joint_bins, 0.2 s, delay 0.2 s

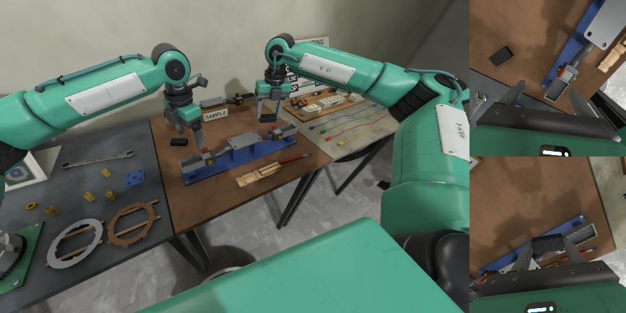R joints 103 54 -90 98 -81 99 -123, 593 -320 953, 1 1 -100, -22 -98 -1, 63. L joints 97 15 -80 94 97 -101 18, 544 -19 955, 0 0 -100, -89 -46 0, 92. Torso joints 481. Head -19 46. Camera 131 -27 1273, 66 -22 -72, -32 -95 0

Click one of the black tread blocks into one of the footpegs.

124 140 129 131 126 127 98 124 128 128 128 128 128 128 128 214 128 128 128
